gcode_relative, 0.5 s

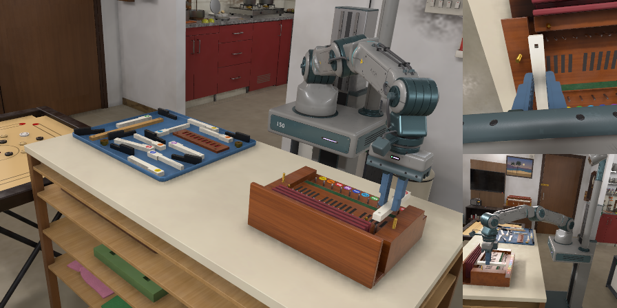R 579 499 124, 1 0 -100, -1 -100 0, 16. Base. Camera 1388 765 551, -69 -60 -39, -67 74 4

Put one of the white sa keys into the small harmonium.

G91 G1 X-0.1 Y-0.7 Z-12.7 A0.0 B0.0 C0.0 S0.0
